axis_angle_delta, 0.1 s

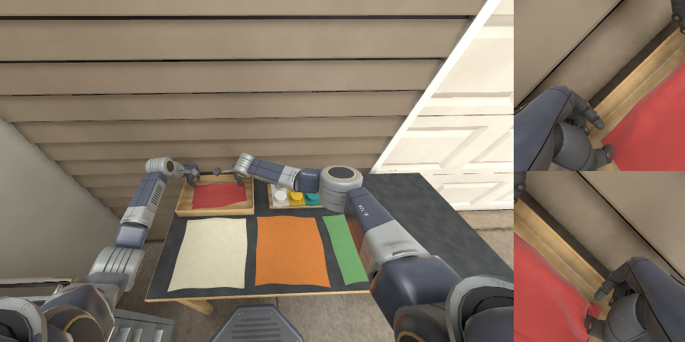R 649 63 54, -1 3 -100, 98 20 0, 13, tips 15 27 124, 15 67 126, 6 43 74, -10 40 66, -21 39 60. L 650 263 55, 0 -4 -100, -98 22 0, 13, tips 15 -28 124, 15 -66 126, 6 -44 74, -10 -41 66, -21 -39 59. Base. Camera 116 -2 672, 69 -3 -72, -4 -100 0

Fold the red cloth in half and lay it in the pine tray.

right position: -1.1 0.0 1.6; rotation: 0.23 0.90 0.38 0.1; gripper: 1.3; thumb: 0.0 -0.1 0.1; index: 0.0 0.0 0.0; middle: 0.0 0.0 0.0; ring: 0.0 0.0 0.0; little: 0.1 0.0 -0.1
left position: -1.1 0.0 1.6; rotation: -0.20 0.98 -0.06 0.1; gripper: 1.3; thumb: 0.0 0.1 0.1; index: 0.0 0.0 0.0; middle: 0.0 0.0 0.0; ring: 0.0 0.0 0.0; little: 0.0 0.0 0.0
base: 0.0 0.0 0.0
